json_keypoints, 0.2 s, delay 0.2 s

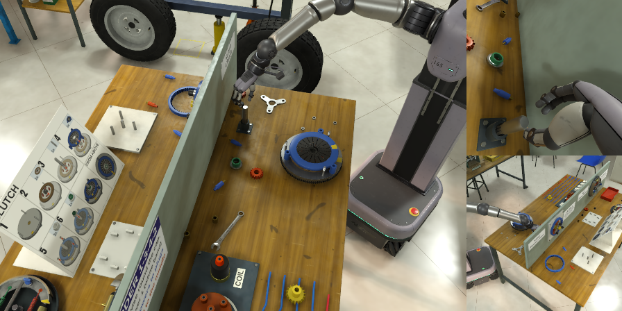R 606 -476 143, 2 0 -100, 98 -22 2, 32, tips 12 17 105, 20 61 106, 5 61 105, -8 34 55. Base. Camera 1463 282 1244, -46 -43 -78, -69 73 0
{"arm": {"points": [603.7, -476.8, 262.9, 581.2, -470.7, 142.4, 631.5, -482.0, 143.5], "thumb": [12.3, 17.0, 104.7], "index": [20.1, 61.2, 105.6], "middle": [5.3, 61.0, 105.4], "ring": [-8.3, 33.8, 55.3]}, "base": [0.0, 0.0, 0.000]}

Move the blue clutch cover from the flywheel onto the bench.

{"arm": {"points": [603.8, -476.7, 273.3, 581.0, -470.5, 152.8, 631.5, -481.8, 153.8], "thumb": [12.5, 16.5, 104.7], "index": [20.2, 61.2, 105.7], "middle": [5.4, 61.1, 105.4], "ring": [-8.3, 33.8, 54.7]}, "base": [0.0, 0.2, 0.000]}
